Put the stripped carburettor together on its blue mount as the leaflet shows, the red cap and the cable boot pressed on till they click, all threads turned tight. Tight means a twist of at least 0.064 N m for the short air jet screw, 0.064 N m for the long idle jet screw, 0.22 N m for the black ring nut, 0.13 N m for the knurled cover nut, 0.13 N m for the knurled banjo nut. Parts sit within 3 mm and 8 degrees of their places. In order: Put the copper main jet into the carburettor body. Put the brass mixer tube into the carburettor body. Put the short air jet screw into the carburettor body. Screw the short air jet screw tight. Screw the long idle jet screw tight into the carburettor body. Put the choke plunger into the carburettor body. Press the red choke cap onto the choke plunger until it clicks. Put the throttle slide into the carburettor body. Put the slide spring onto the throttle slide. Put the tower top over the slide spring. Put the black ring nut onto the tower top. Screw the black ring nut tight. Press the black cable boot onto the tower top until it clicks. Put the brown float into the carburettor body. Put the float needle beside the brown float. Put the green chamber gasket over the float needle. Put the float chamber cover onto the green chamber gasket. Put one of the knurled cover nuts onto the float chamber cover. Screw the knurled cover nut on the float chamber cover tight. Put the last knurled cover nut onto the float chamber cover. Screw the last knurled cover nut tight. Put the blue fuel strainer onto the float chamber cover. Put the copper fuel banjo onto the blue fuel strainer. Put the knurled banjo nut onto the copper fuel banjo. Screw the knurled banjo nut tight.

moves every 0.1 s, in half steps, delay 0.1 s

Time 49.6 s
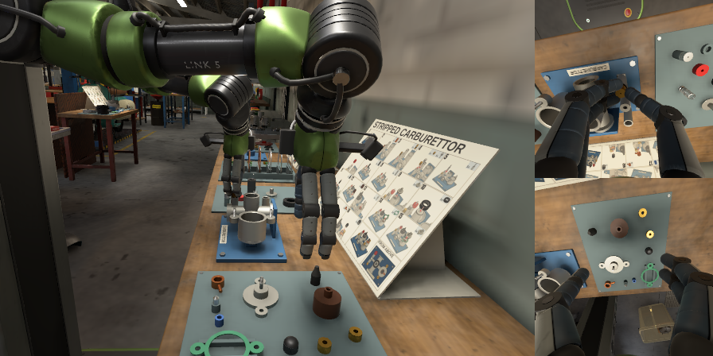C517 R516548348500600500506500400099t500441645i512557647m488557647e432487346 L484563427499600500538501593003t500509645i512490646m488488646e409489459

L500500498500632498500
L500500496498632498500
L498500496498630498500
L498498498498620498500
L496500498498608498500
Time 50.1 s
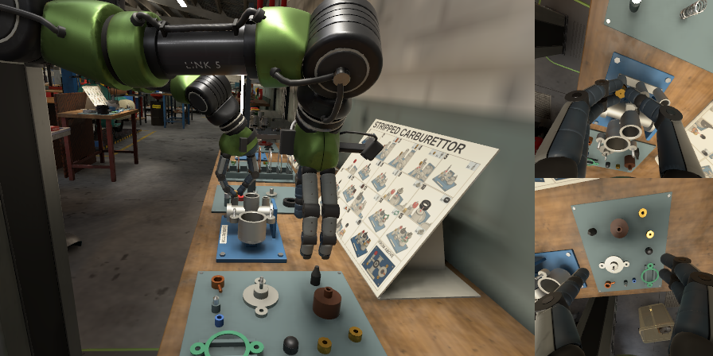C517 R516549348500600500506500400099t500441645i512557647m488557647e432487346 L485564426499600500599501516003t500509645i512490646m488489645e396488467

L496498498498584498500t500494497i500505498m500503499
L496496500498550498500t500499500i500501500m500501500
L496494500498506498500t500501500i500499500m500499500
L496496502498458500500t500502500i500497500m500497500
L498498504500424500500t500503500i500497500m500496500
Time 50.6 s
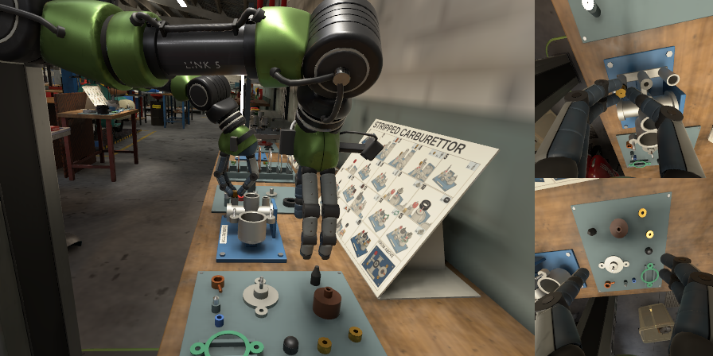C517 R516549348500600500506500400099t500441645i512557647m488557647e432488346 L484563426499600500599501489007t500512645i512489646m488487646e393487467

L498498504500398500500t500501499i500497500m500497500
L498498504500382498500m500501500
L498498502500372498500
L498498502502368500500
L498498502502368500500
